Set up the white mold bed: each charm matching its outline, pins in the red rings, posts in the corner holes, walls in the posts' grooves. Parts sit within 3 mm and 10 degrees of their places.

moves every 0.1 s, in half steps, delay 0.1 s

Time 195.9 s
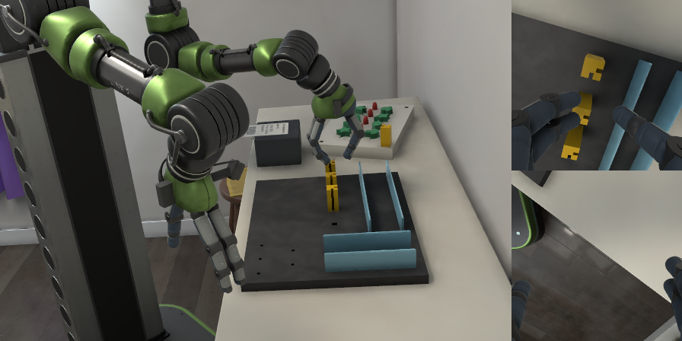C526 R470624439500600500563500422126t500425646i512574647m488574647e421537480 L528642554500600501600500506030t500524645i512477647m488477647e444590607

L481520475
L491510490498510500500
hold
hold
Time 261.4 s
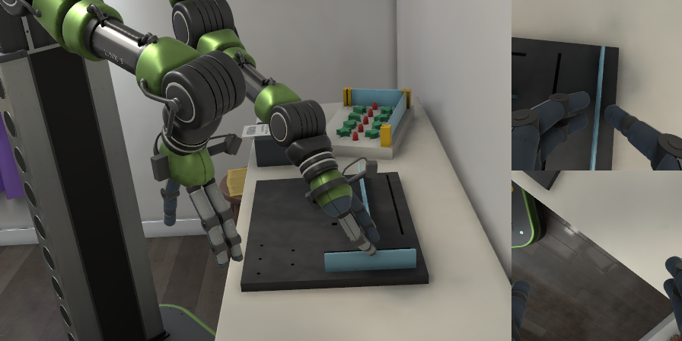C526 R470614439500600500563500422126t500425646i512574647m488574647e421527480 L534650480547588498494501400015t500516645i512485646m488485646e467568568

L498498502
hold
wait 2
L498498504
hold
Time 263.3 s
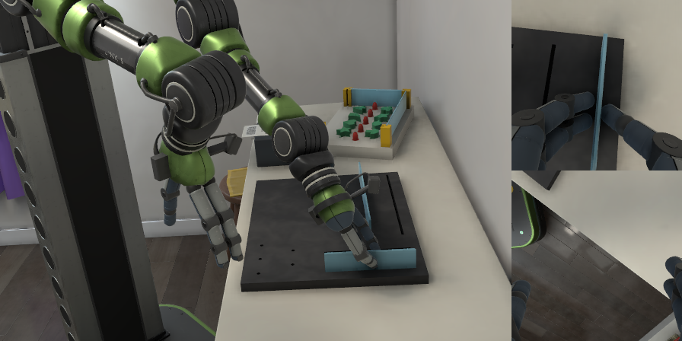C526 R470614439500600500563500422126t500425646i512574647m488574647e421527480 L535657480547588498494500400006t500512645i512489646m488489646e470566564

Lt500496500i500505500m500505500
Lt500499500i500501500m500501500
L498496502t500490495i500507496m500507496
L498490502t500481489i500514492m500514492
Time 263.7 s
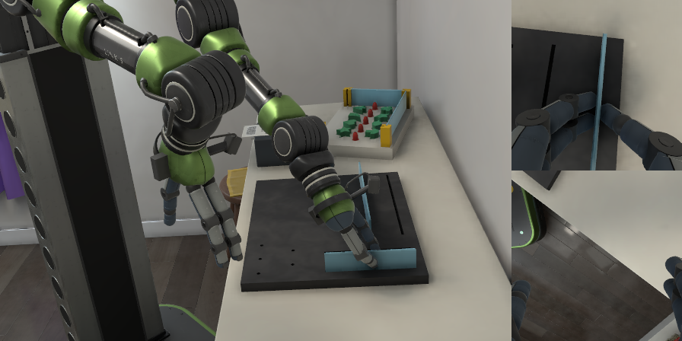C526 R470614439500600500563500422126t500425646i512574647m488574647e421527480 L535657480547588497494500400001t500510646i512492647m488492647e470566564

L498480502t500476485i500519490m500519490
L498468502
L496462502t500478487i500519490
L496470502
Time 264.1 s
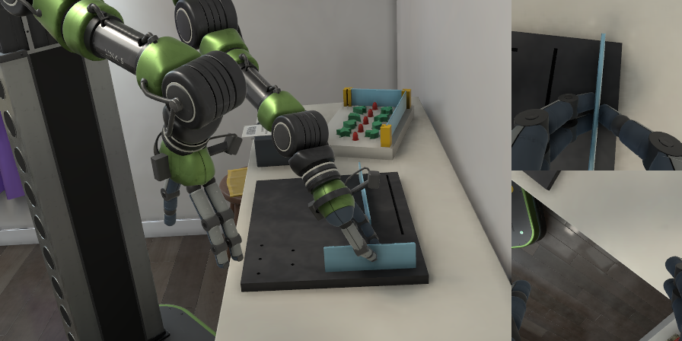C526 R470614439500600500563500422126t500425646i512574647m488574647e421527480 L535654480547588498494500400000t500508644i512492646m488493646e469567566

Lt500479488
hold
hold
hold
L498478504
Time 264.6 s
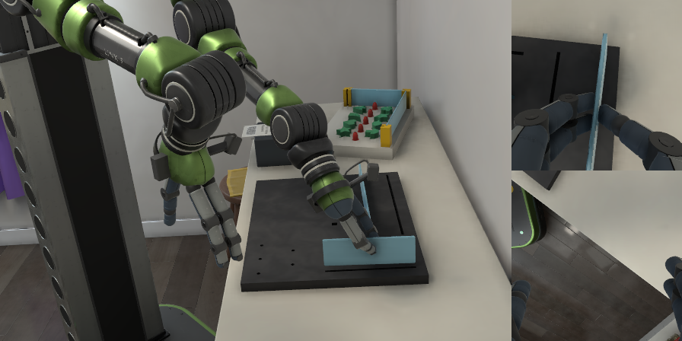C526 R470614439500600500563500422126t500425646i512574647m488574647e421527480 L535651480547588497494500400000t500508644i512493646m488493646e468568568

L499458512
L502448544500504500500
L505450582500506500500
L506460614502508500500
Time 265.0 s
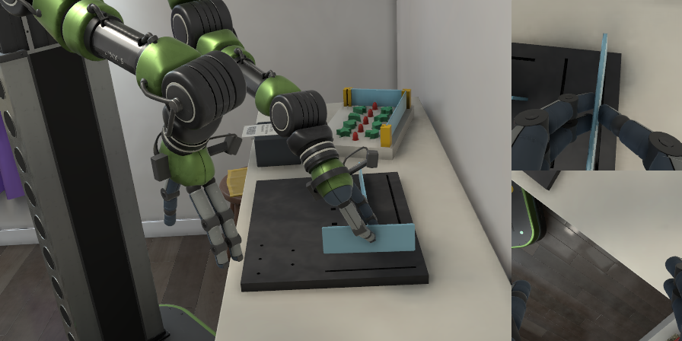C526 R470614439500600500563500422126t500425646i512574647m488574647e421527480 L535645483547588497493500400000t500508644i512493646m488493646e466570572

L507468630502508498500
L508478638504508498500
L508484640504508498500
L508486640504508500500
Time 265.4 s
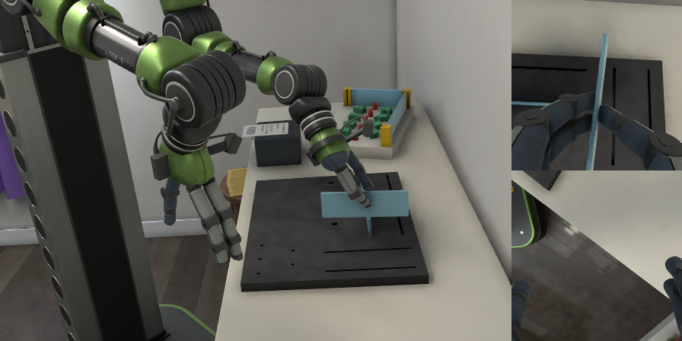C526 R470614439500600500563500422126t500425646i512574647m488574647e421527480 L537640505547588496488501401000t500508644i512493646m488493646e459577589

L510486640502508500500
L510486640502508500500
L508488640502508498500
L508488638504508498500
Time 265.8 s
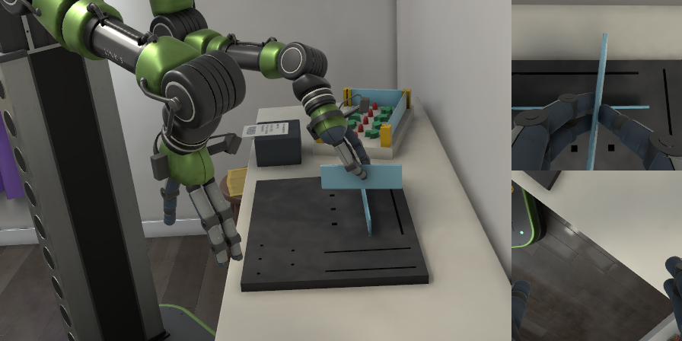C526 R470614439500600500563500422126t500425646i512574647m488574647e421527480 L539638528547588494483502401000t500508644i512493646m488493646e450580602

L508488638504508500500
L508486638504508500500
L508486640504508500500
L508488640504508498500
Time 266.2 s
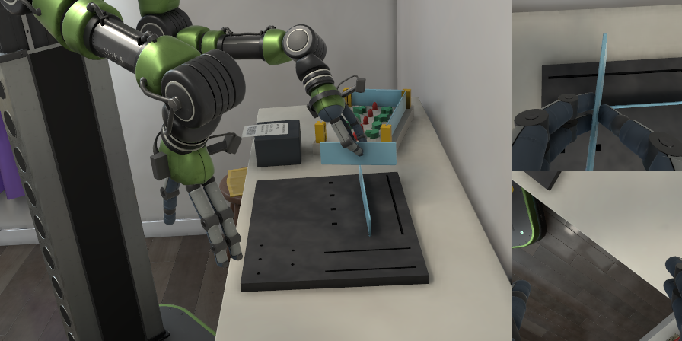C526 R470614439500600500563500422126t500425646i512574647m488574647e421527480 L540636549547588493479504402000t500508644i512493646m488493646e441580609

L508488640504508498500
L508488640504508500500
L508488640504508500500
L510488640504508500500
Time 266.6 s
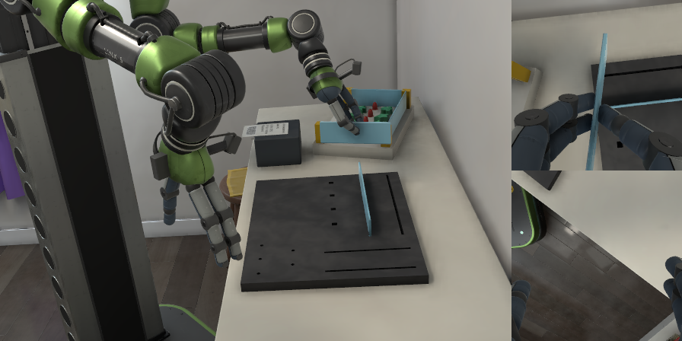C526 R470614439500600500563500422126t500425646i512574647m488574647e421527480 L542634575547588492473505404000t500508644i512493646m488493646e435580609

L510492640504508500500
L510498636504508500500
L507506626504508500500t500480489i500520490m500519490
L506516600
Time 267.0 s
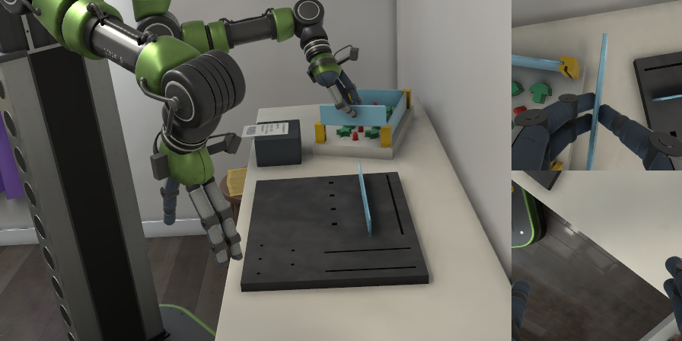C526 R470614439500600500563500422126t500425646i512574647m488574647e421527480 L544633595547588490469506405000t500508644i512493646m488493646e438580606

L504524568502504500500
L502520536
hold
hold
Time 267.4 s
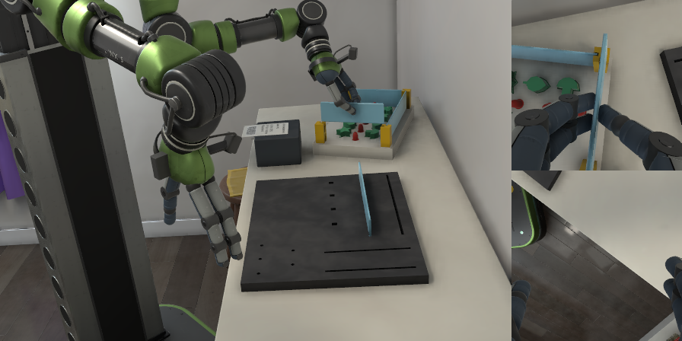C526 R470614439500600500563500422126t500425646i512574647m488574647e421527480 L545636608547588489466507406000t500508644i512493646m488493646e442580606

hold
hold
L498498502504498500500
L498500504508498498500
L496502504508498498500
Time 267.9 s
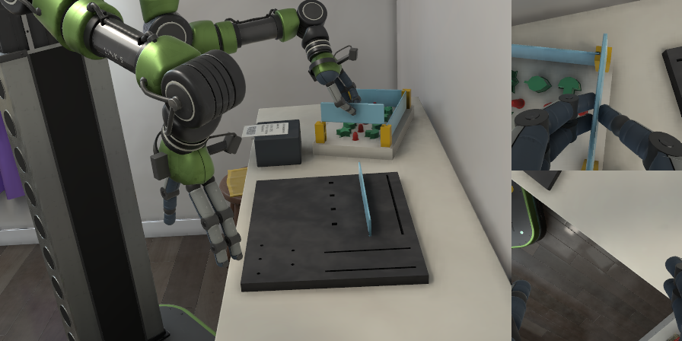C526 R470614439500600500563500422126t500425646i512574647m488574647e421527480 L546637609547588490466508406000t500508644i512493646m488493646e443580607

L496506502
L496510500
hold
L498506498
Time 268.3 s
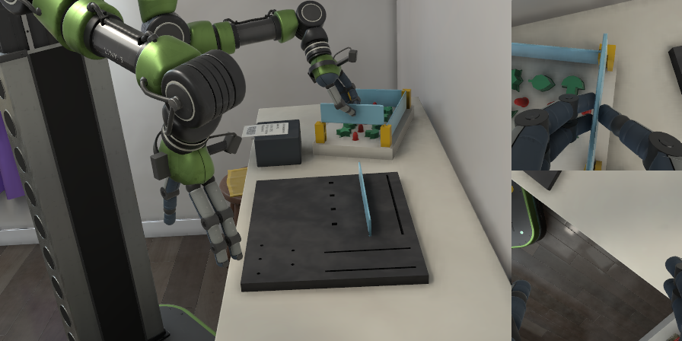C526 R470614439500600500563500422126t500425646i512574647m488574647e421527480 L545638610548588494467511406000t500508644i512493646m488493646e442580606

L498504500
L498504504
L498506504
L498508500
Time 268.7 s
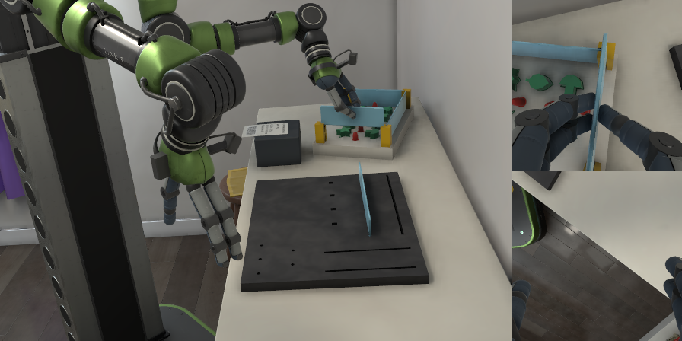C526 R470614439500600500563500422126t500425646i512574647m488574647e421527480 L545639610548588494467512406000t500508644i512493646m488493646e442580606

hold
hold
L498500500
hold
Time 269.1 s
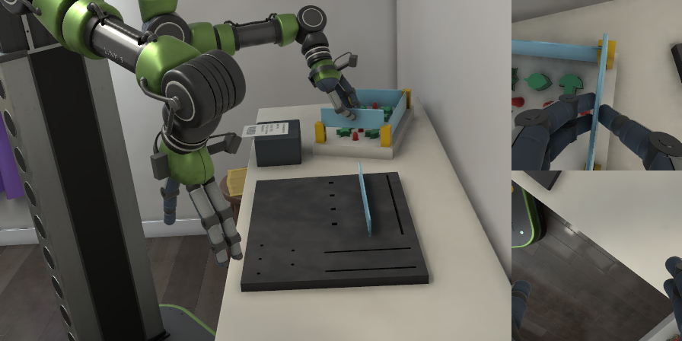C526 R470614439500600500563500422126t500425646i512574647m488574647e421527480 L545641609548588494467512406000t500508644i512493646m488493646e442580606

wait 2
L498514500
L498528500
L496540500
L496542500
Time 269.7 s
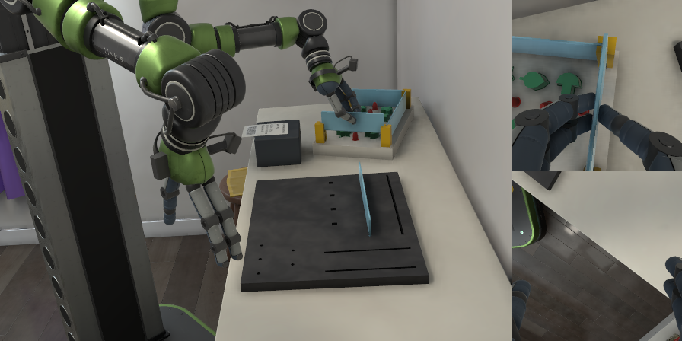C526 R470614439500600500563500422126t500425646i512574647m488574647e421527480 L545644609548588494467511406000t500508644i512493646m488493646e442580606

L496540502
L498532502
L498520502
hold
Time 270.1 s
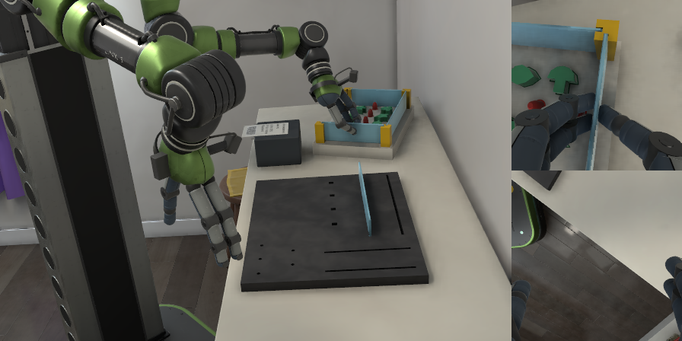C526 R470614439500600500563500422126t500425646i512574647m488574647e421527480 L545650610548588494467511406000t500508644i512493646m488493646e443580607

hold
hold
Lt500485492i500516492m500515492
L498498500t500495498i500506498m500505498
Lt500501500i500499500m500499500
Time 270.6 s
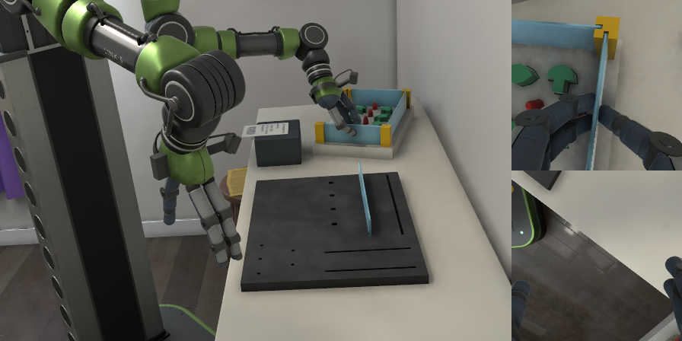C526 R470614439500600500563500422126t500425646i512574647m488574647e421527480 L545651610548588494467512406000t500508644i512493646m488493646e443580607

L498496500t500502500i500498500m500498500
Lt500503500i500497500m500497500
L498492500
L498476500
L498458496500502500500i500498500m500498500
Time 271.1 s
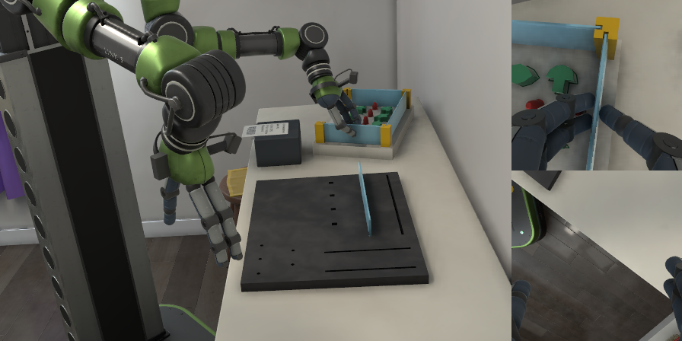C526 R470614439500600500563500422126t500425646i512574647m488574647e421527480 L545650610548588494467512406005t500512644i512490646m488490646e443580607

L497436482500512502500t500501501i500498500m500498500
L496426458500524506500t500504501i500496500m500496500
L495440418501544510500i500496500
L495468382501562512500
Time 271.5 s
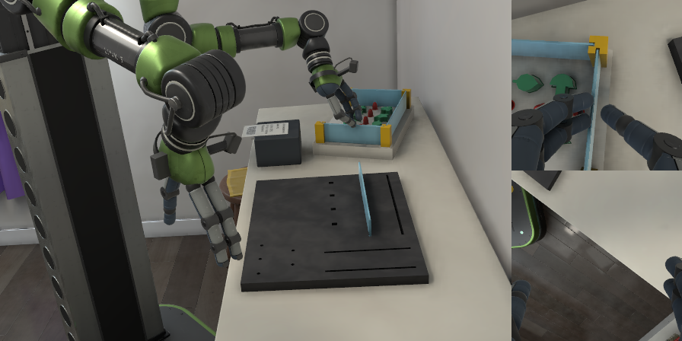C526 R470614439500600500563500422126t500425646i512574647m488574647e421527480 L545642607546588491462511408009t500513645i512487646m488487646e443580607

L494494358501572514500
L493508348503578516500t500501500
L493514344505578514500
L491516342505580514500
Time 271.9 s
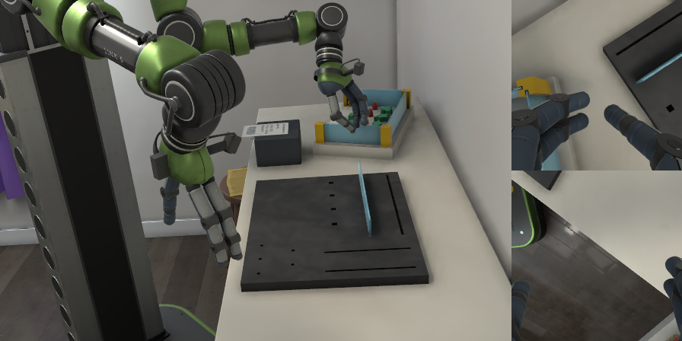C526 R470614439500600500563500422126t500425646i512574647m488574647e421527480 L544638588536591479434509425014t500516645i512485646m488485646e452580607

L491518342507580510500
L491520344506578508500
L492524354508574508500
L491528370510566507500
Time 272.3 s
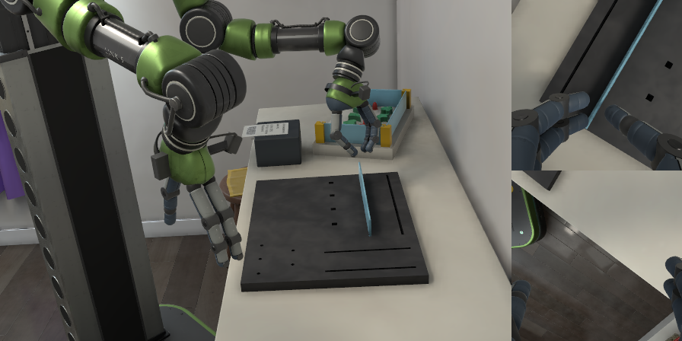C526 R470614439500600500563500422126t500425646i512574647m488574647e421527480 L543642558515594470405505469015t500517645i512484646m488485646e468577601

L495530402510552507500
L494530436508538508500
L496520468504522506500
hold
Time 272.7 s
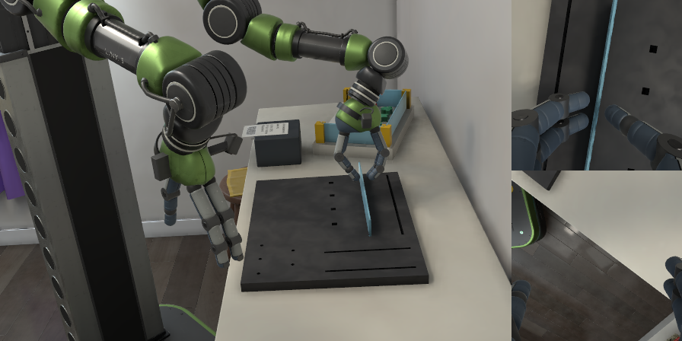C526 R470614439500600500563500422126t500425646i512574647m488574647e421527480 L542648540501596473400502502015t500517645i512484646m488485646e483570590

L496502496
L498498500
hold
hold
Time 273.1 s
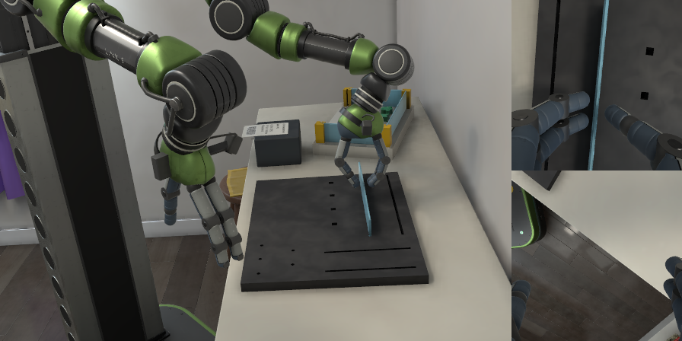C526 R470614439500600500563500422126t500425646i512574647m488574647e421527480 L541649538498597474400500506015t500517645i512484646m488485646e485568587

L498500498
L498502498
L498512498
L498522500
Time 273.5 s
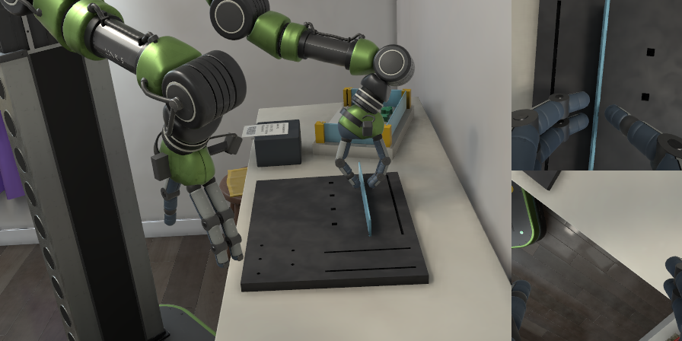C526 R470614439500600500563500422126t500425646i512574647m488574647e421527480 L541650538498597474400500506015t500517645i512484646m488485646e486568587

L498532500
L498534500t500496500i500504500m500503500
L498524500t500495500m500504500
L498512500i500504500
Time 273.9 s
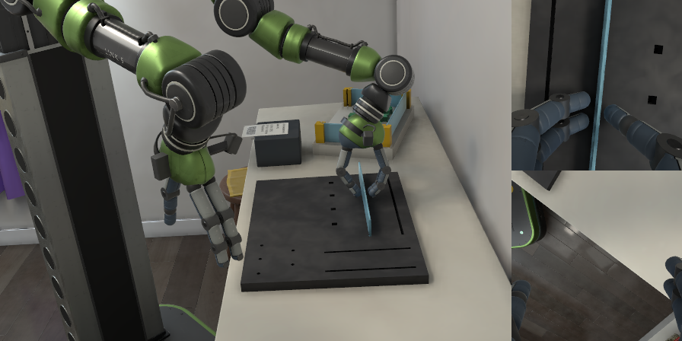C526 R470614439500600500563500422126t500425646i512574647m488574647e421527480 L542655537498597474400500506011t500515645i512486646m488486646e488567586

Lt500495500i500505500m500504500
L496500502t500495500m500504500
Lt500495500i500505500m500504500
Lt500501500i500505500m500504500
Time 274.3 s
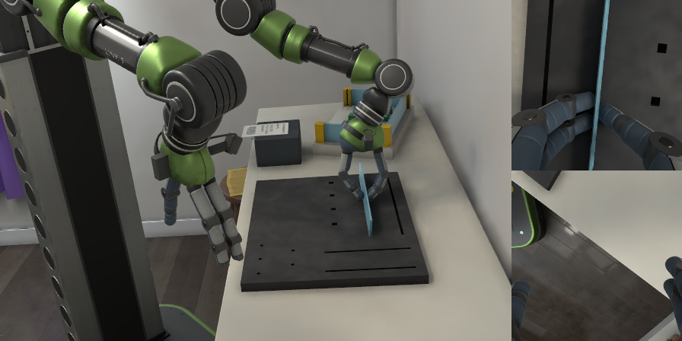C526 R470614439500600500563500422126t500425646i512574647m488574647e421527480 L542656538498597474400500506002t500510646i512490647m488491646e489566586

Lt500495498i500504499m500503499
L498496500t500485492i500510495m500510495
L498490500t500475486i500516491m500516492
L498480500t500475485i500518490m500518491
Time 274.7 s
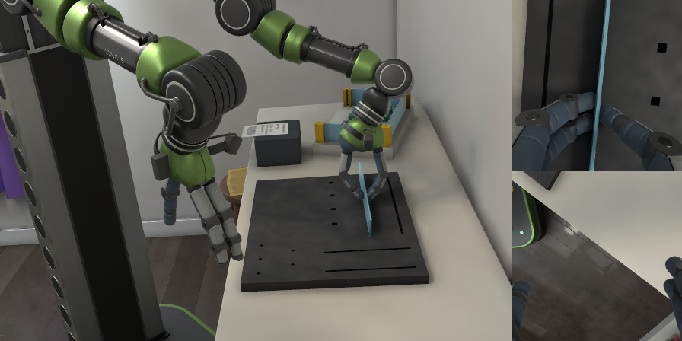C526 R470614439500600500563500422126t500425646i512574647m488574647e421527480 L542656538498597474400500506000t500509645i512492647m488492646e489566586

L496470502i500519490m500518491
L496462502
L496470500
Lt500477487
